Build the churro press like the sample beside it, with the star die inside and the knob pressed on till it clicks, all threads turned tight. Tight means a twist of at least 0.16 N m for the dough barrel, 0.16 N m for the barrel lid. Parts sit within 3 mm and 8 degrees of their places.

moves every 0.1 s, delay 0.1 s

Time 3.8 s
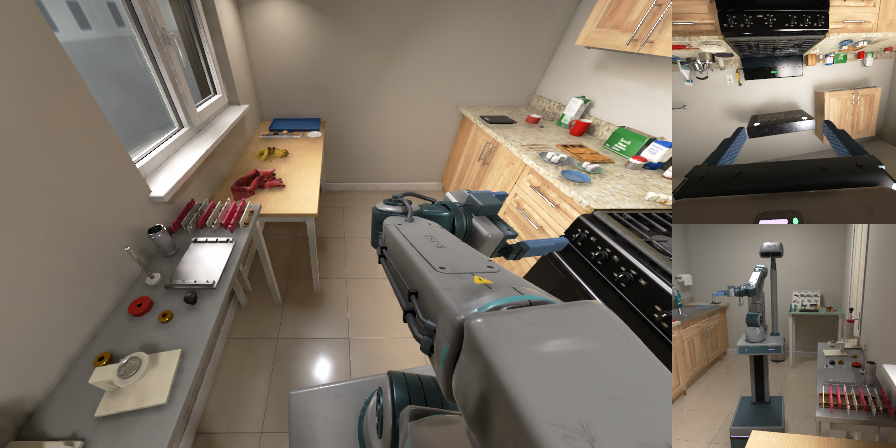C542 R580564323598507518482500598110e525531229

B573500500
B575500500
B577500500
B577500499
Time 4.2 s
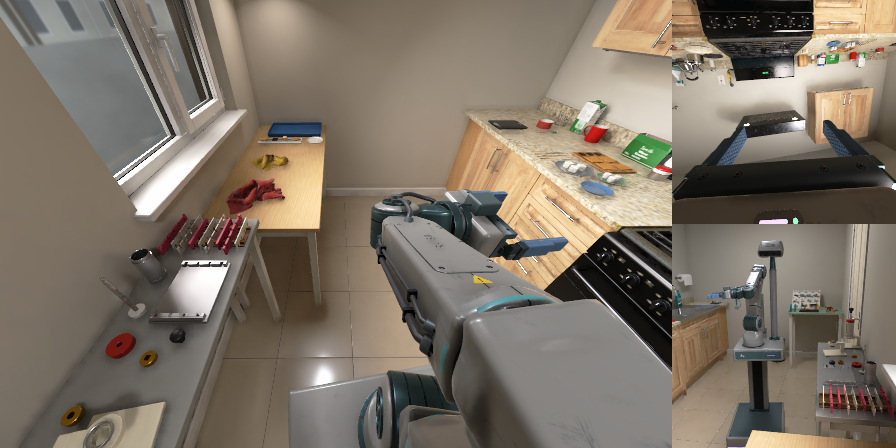C542 R579564323598507518482501598110e524531233

B576500499
B574500499
B571500500
B568500500
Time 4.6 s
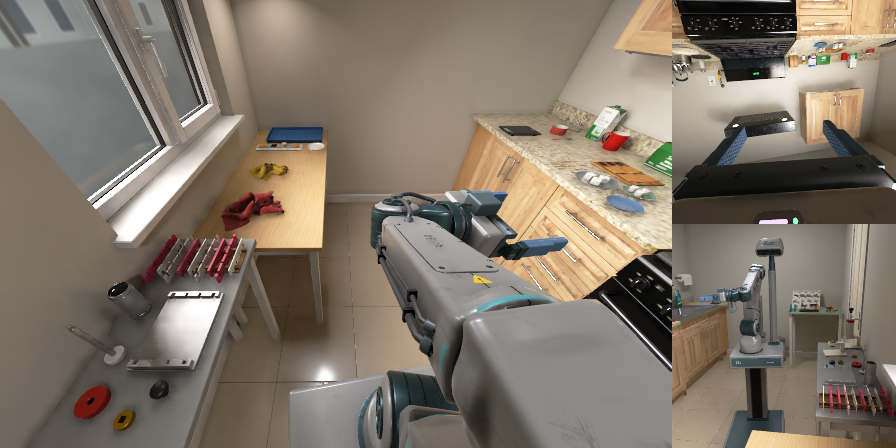C542 R579564323598507518482501598110e525531229

B564500500
B559500499
B553500499
B547500500
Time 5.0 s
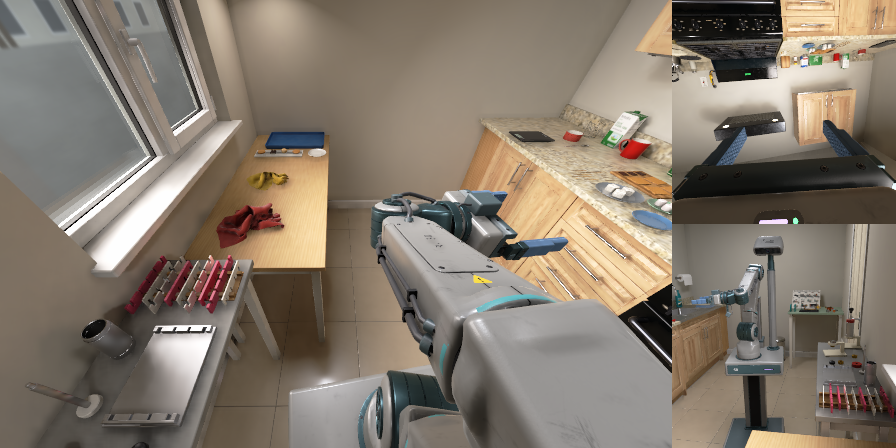C542 R579564323598507518482501598110e525531229

B540500500
B532500500
B524500500
B516500500
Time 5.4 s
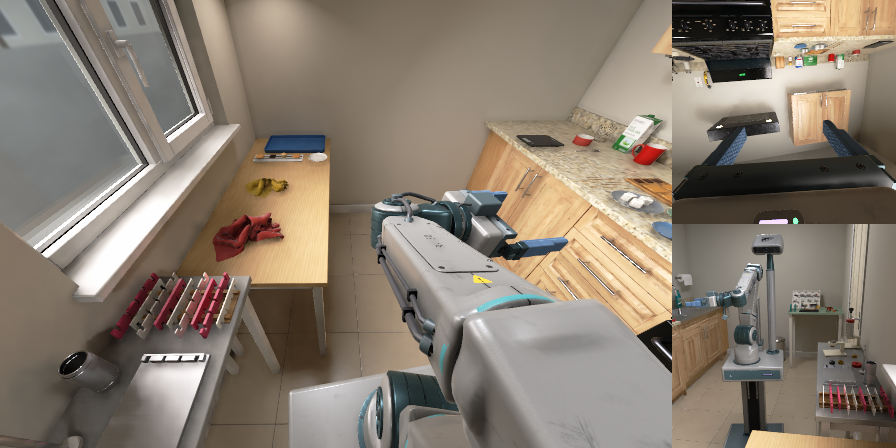C542 R579564323598507518482501598110e525531229

B508500500
B502500502
B500500508
B500500517
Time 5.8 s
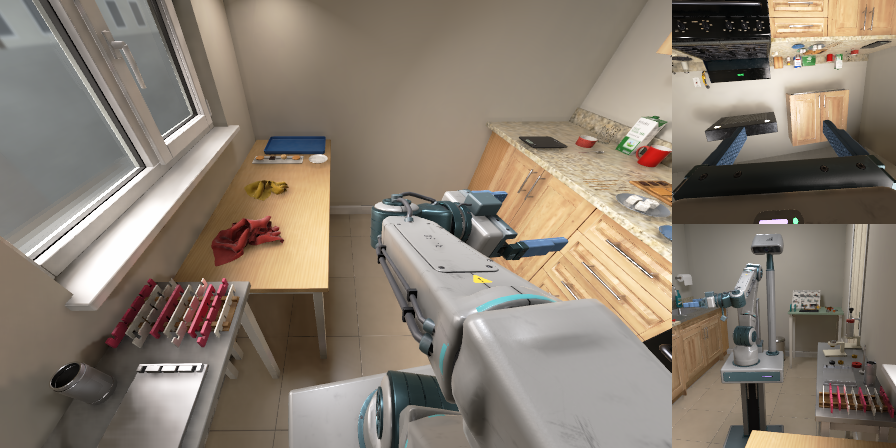C542 R579564323598507518482501598110e525531229

B500500526
B500500534
R500500500 B500500541
B500500548
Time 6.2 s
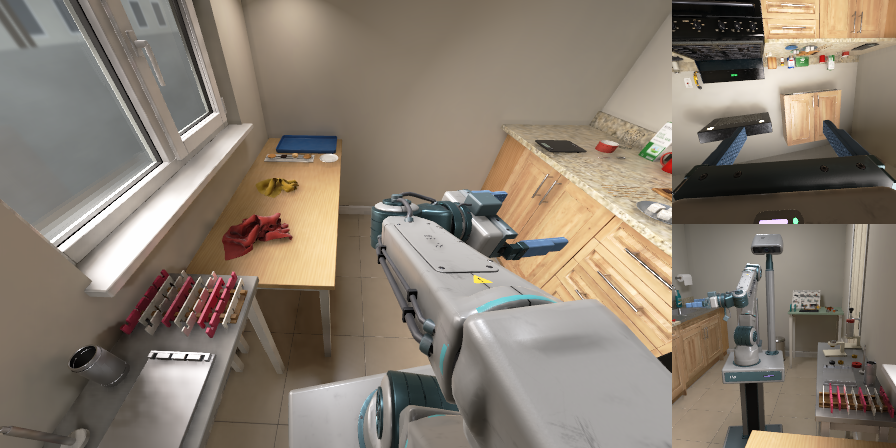C542 R579564323598507518482501598110e525531229

B500500555
B500500561
B500500567
B500500571
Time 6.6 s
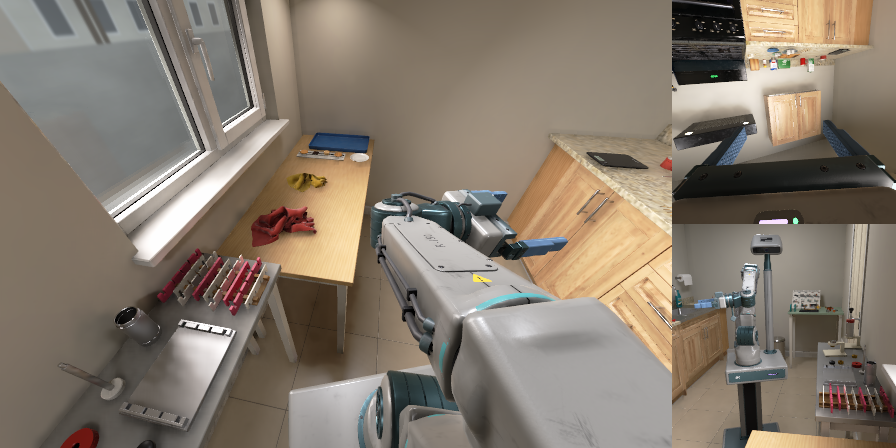C542 R579564323598507518482501598110e525531230

B500500576
B500500581
B500500585
R499500500 B500500588
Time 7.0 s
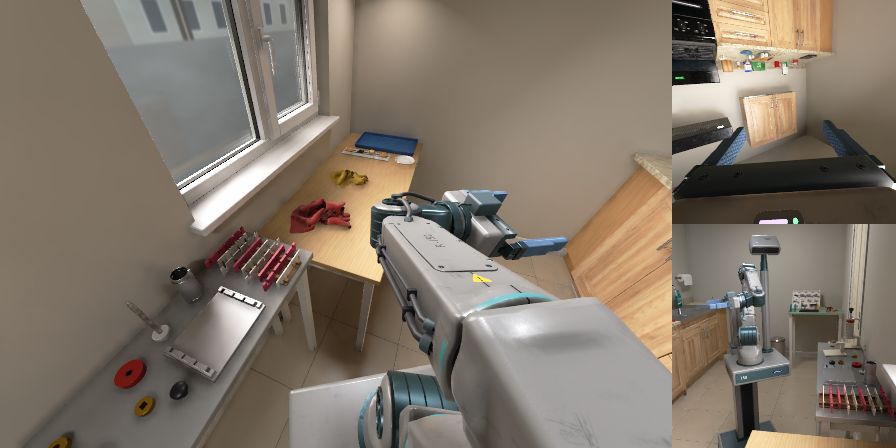C542 R579564323598507518482501598110e525531230

B500500589
B500500591
B500500591
B500500591
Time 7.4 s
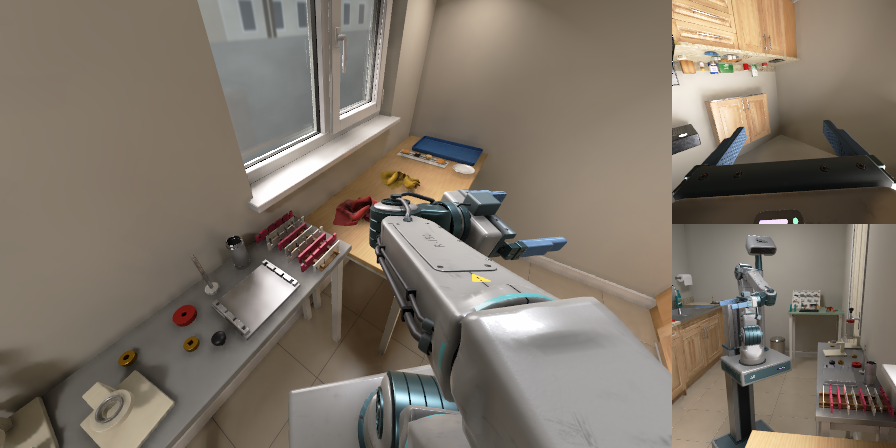C542 R579564323598507518482501598110e525531230

B500500589
B500500588
B500500586
B500500583
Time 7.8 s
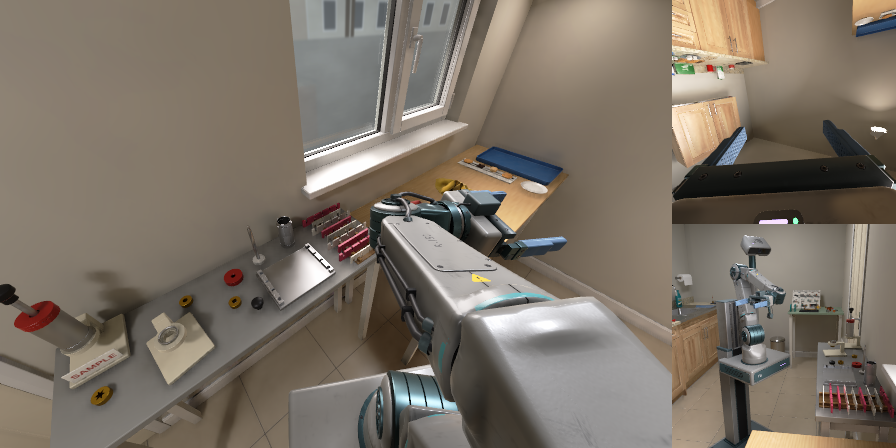C542 R579564323598507518482501598110e526531229

B500500578
B500500573
R501500500 B500500568
B500500562
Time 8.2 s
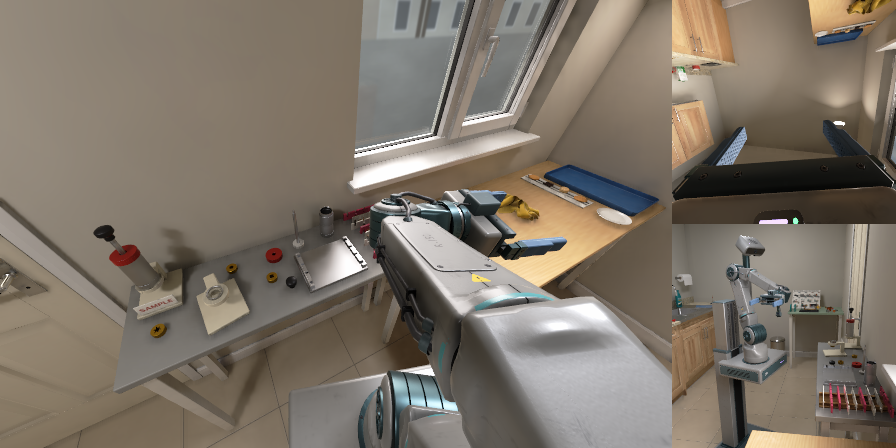C542 R579564323598507518482501598110e525531230

B500500556
B500500549
B500500542
B500500534
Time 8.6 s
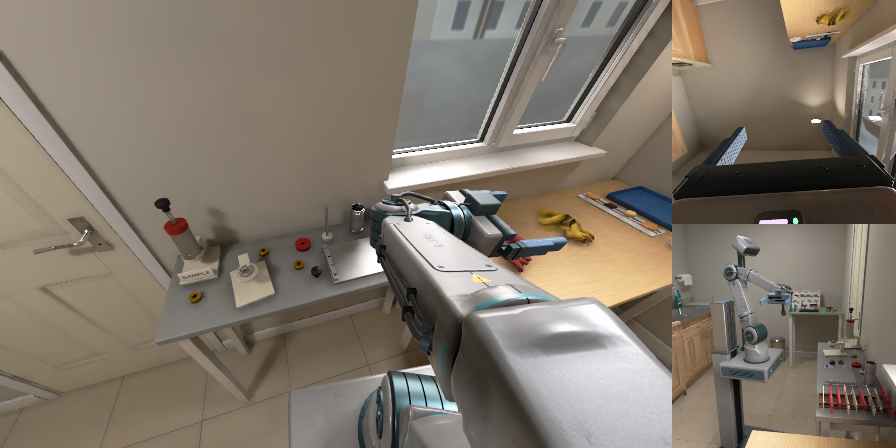C542 R579564323598507518482501598110e525531230

B500500526
B500500518
R501500500 B500500510
hold
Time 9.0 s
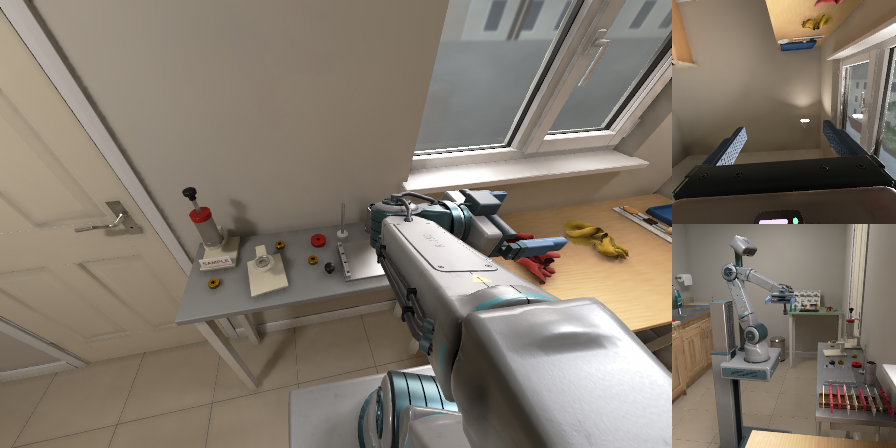C542 R579564323598507518482501598110e525531230

hold
hold
R496503504501499502500 B500500500
R490508508502497506500
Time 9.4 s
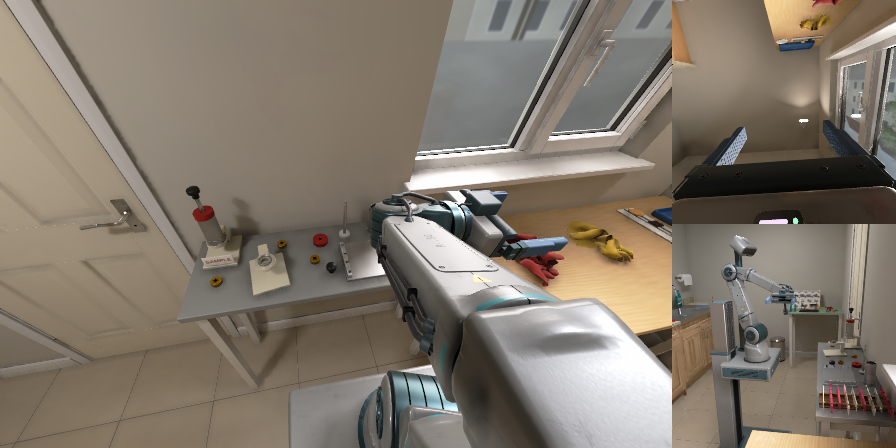C542 R579564323598507518482500598110e525531230

R481515515503495511500
R471522521505494515500
R461528528506493520500
R453532532507493523500
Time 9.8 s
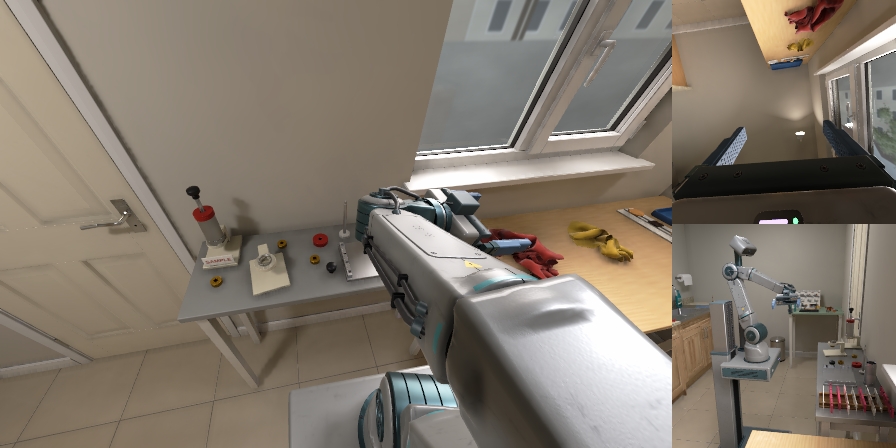C542 R570571330594522525476491597110e527530232

R448532531507493524500
R446531529506494524500
R444529527505496524500
R443528526505497524500
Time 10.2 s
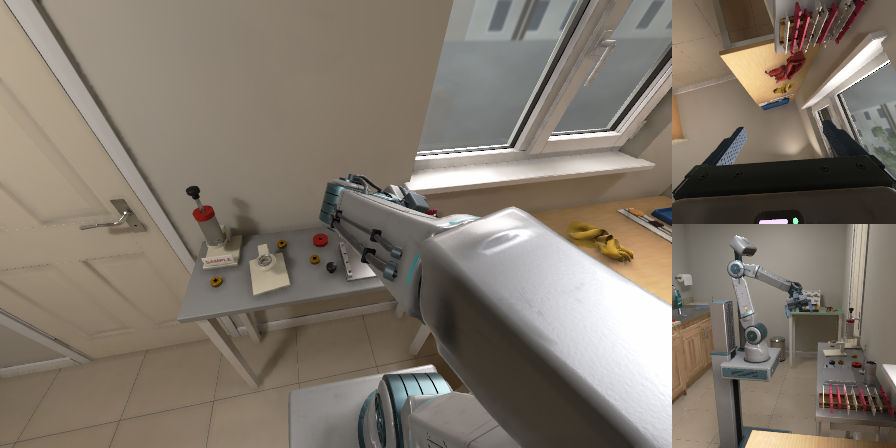C542 R549584342580548536474474593110e529527241

R441528524504498524500
R440527521503499523496
R439526519503500523500
R439525518502501522493
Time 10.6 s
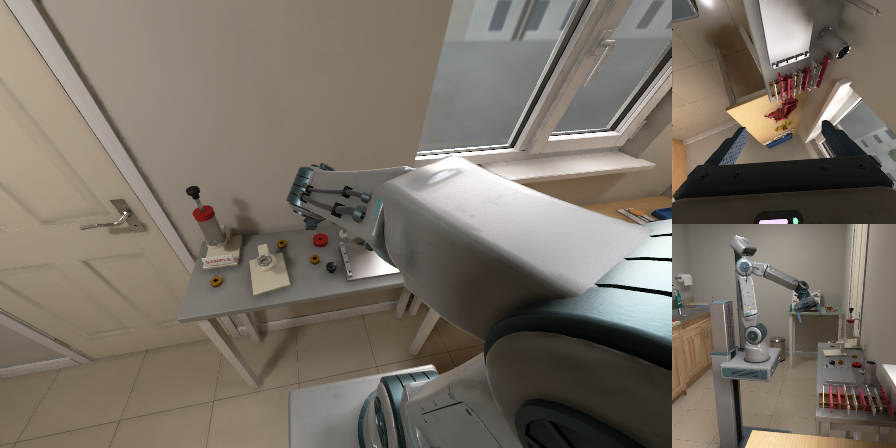C542 R525595351560569540483462591106e529524253

R439525516501502522500
R439525515500502521494
R438525513500503520500
R437524511500504520493
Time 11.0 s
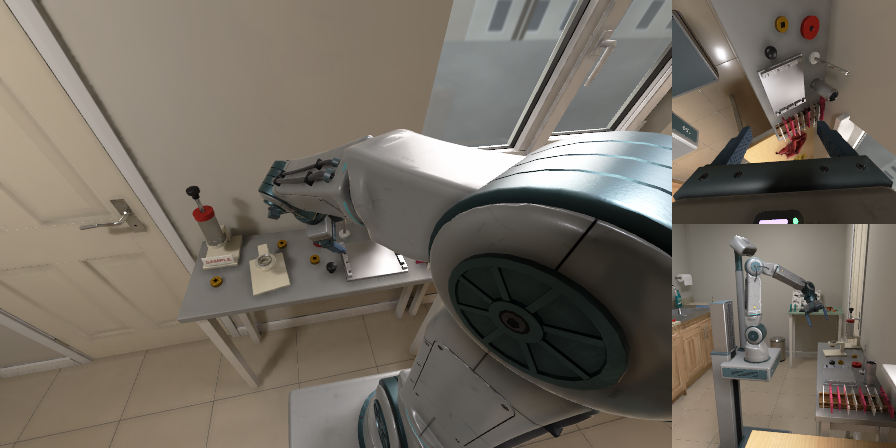C542 R497606358536584540500458591093e527523271

R437525509499505520500
R438525508498506519493
R438526506498506518500
R438526505497506518493
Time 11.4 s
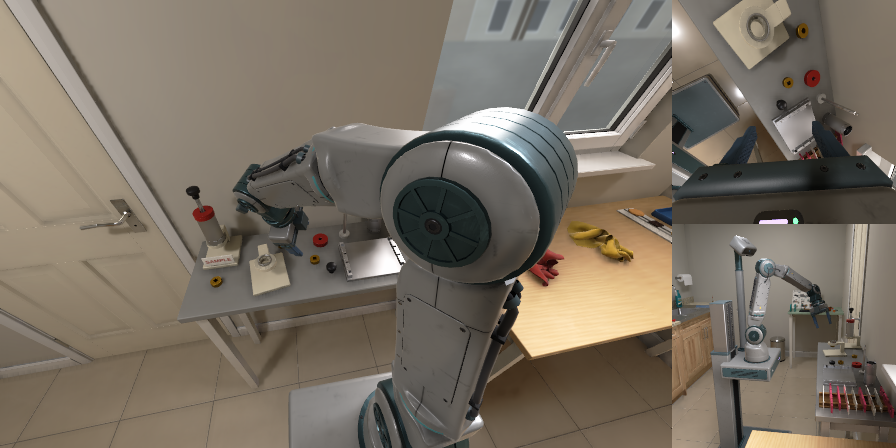C542 R471617361516592535518462591079e522526286

R438526504497507517500
R439527503497508517493
R440529502496508516500
R441530500496508516493
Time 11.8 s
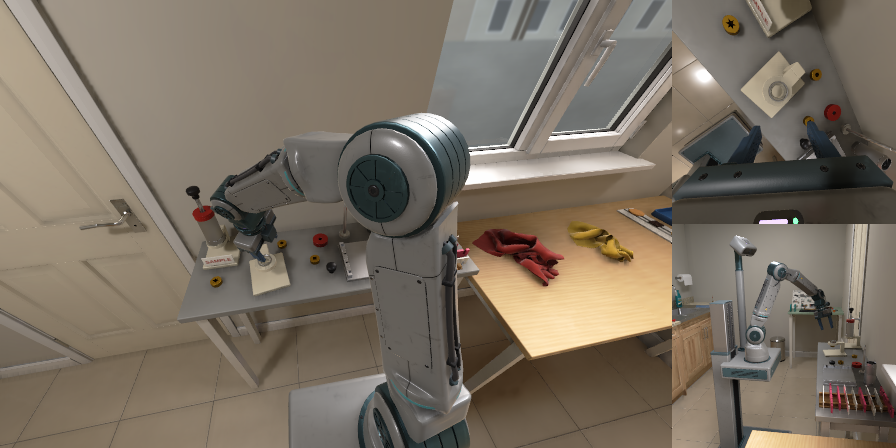C542 R449626362500595531533471590065e516530298

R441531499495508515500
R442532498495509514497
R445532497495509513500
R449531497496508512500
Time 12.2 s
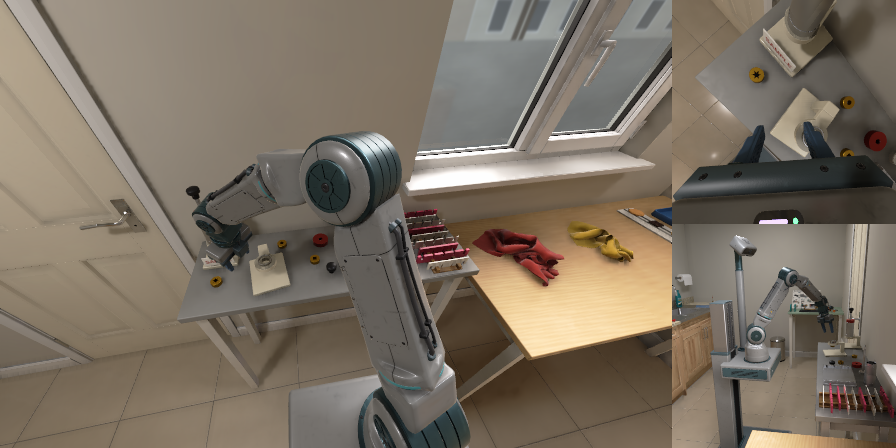C542 R425639361484596525549486586055e505538310

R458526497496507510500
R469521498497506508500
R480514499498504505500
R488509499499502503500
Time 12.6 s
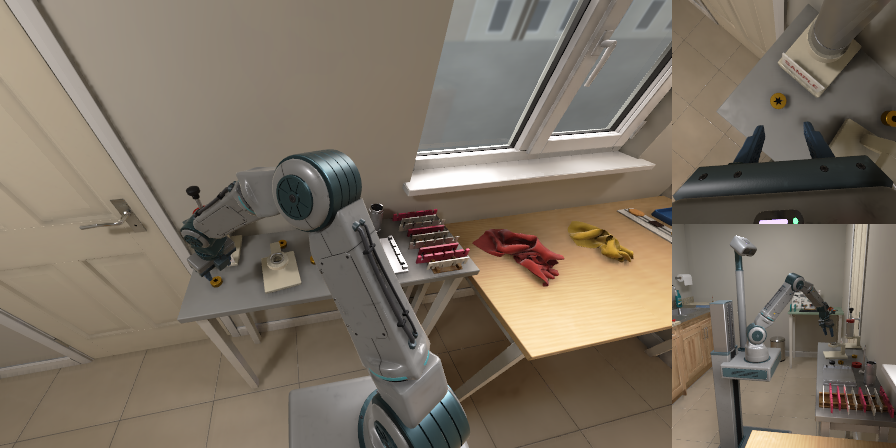C542 R410649360474594521558497582055e494546317

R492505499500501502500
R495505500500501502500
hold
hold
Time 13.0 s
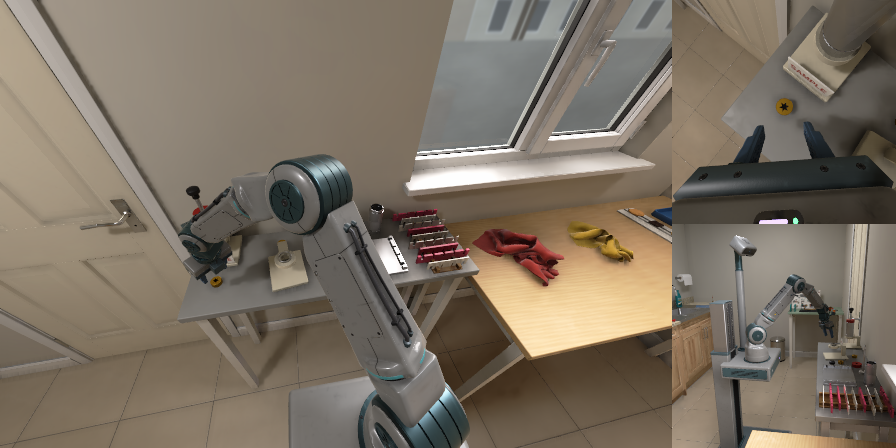C542 R406651360472594521559500580055e491548318

hold
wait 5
R496502504e499506507
R492507508499500500500e496511511
R488521511e488518514
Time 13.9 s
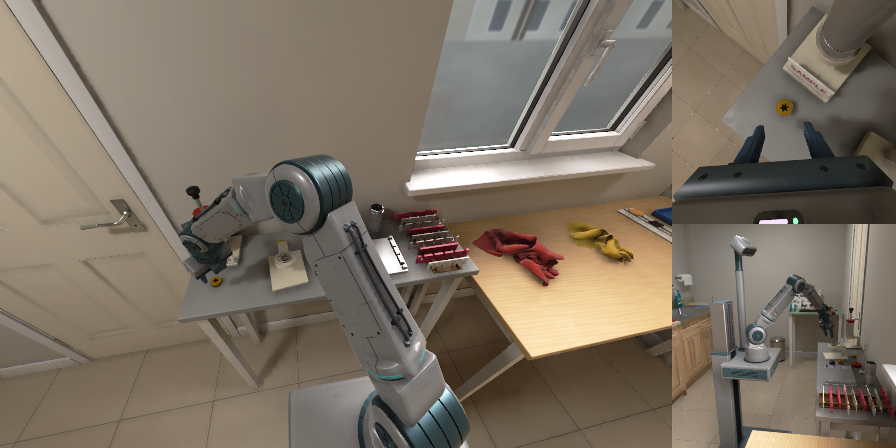C542 R405652361472594521559500581055e490551320

R487533511
R487537509
R490532508
R493523505
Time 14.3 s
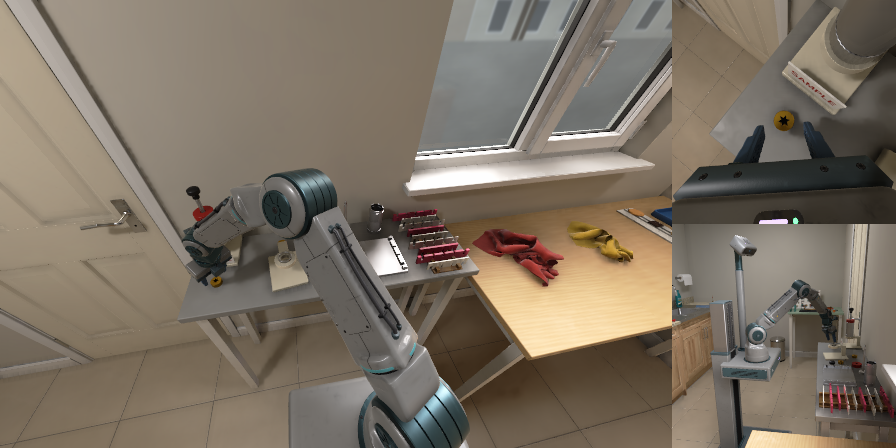C542 R401663364472594520559500581055e485558324

R496515504
R498508502
hold
hold
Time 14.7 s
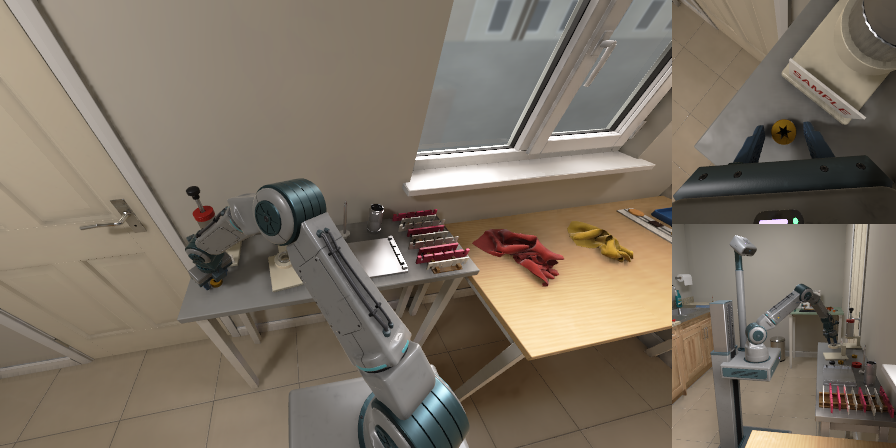C542 R399670366472594520559500580055e481563326

R500499500500500501460
R500500500500500501460
R500500500500500500460
R500500500500500500490
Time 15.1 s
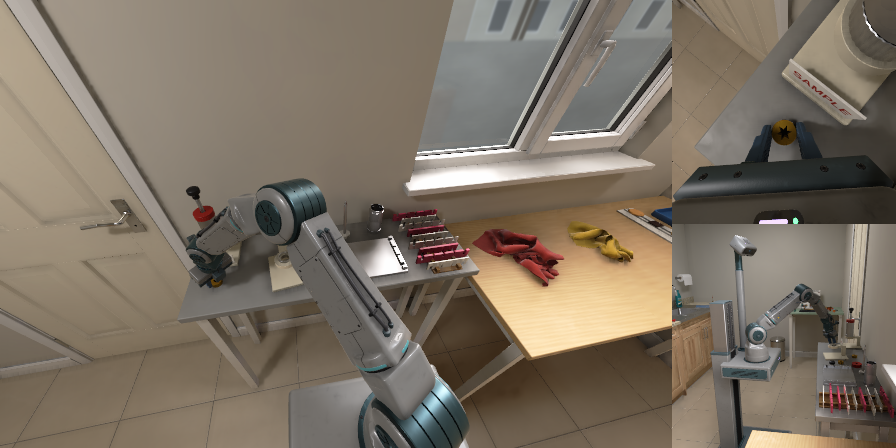C542 R399670366471594520559501580035e481563326

R500500500500500500490
R500500500500500500490
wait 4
R500493500
R502485500500501500500
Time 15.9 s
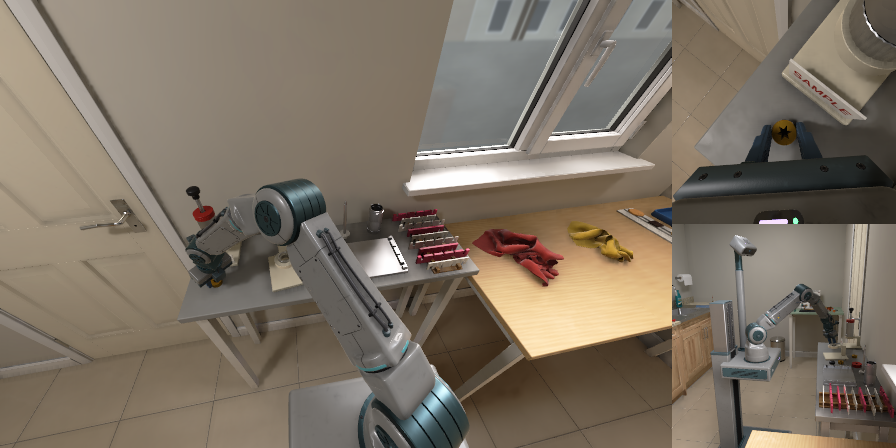C542 R399670366471594520559501580035e481563326

R508472501500503500500
R517463502500504500500
R528458504500505500500
R539459505500506500500
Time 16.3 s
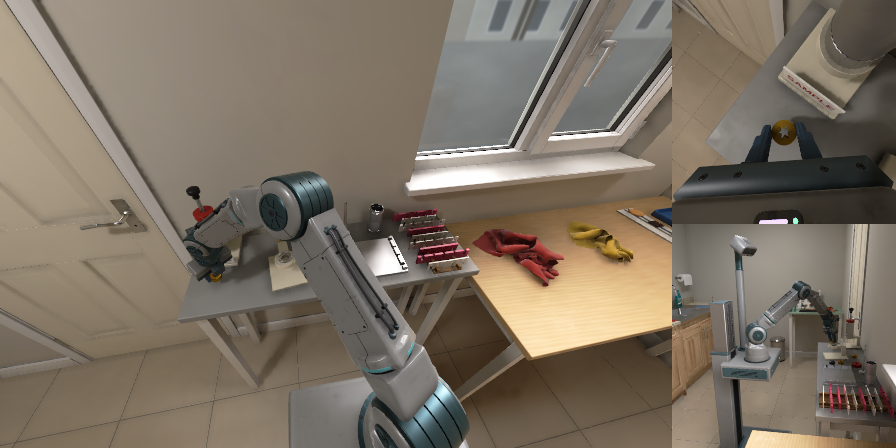C542 R402661366472594521562501579035e486557324

R545463506500507500500
R548467506500507500500
R550471507500507500500
R551475507500507500500
